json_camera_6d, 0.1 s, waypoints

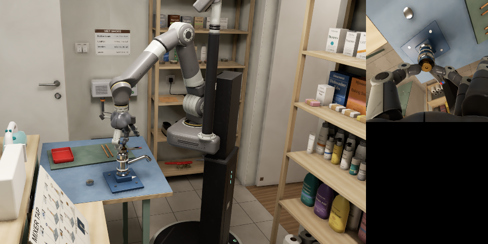R -281 112 1615, -4 93 36, 23 -34 91, 25, tips 0 -25 158, 30 125 157, 0 23 160, -30 125 157. Base. Camera 834, 5 -94 -33
{"arm": {"position": [-0.281, 0.112, 1.615], "rotation": [-0.973, -0.115, 0.198, 0.226, -0.342, 0.912], "gripper": 0.025, "thumb": [0.000, -0.025, 0.158], "index": [0.030, 0.125, 0.157], "middle": [0.000, 0.023, 0.160], "ring": [-0.030, 0.125, 0.157]}, "base": [0.000, 0.000, 0.000]}

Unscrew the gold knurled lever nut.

{"arm": {"position": [-0.282, 0.112, 1.615], "rotation": [-0.788, -0.235, 0.569, 0.615, -0.263, 0.743], "gripper": 0.016, "thumb": [0.000, -0.020, 0.158], "index": [0.030, 0.124, 0.156], "middle": [0.000, 0.018, 0.160], "ring": [-0.030, 0.125, 0.157]}, "base": [0.000, 0.000, -0.001]}
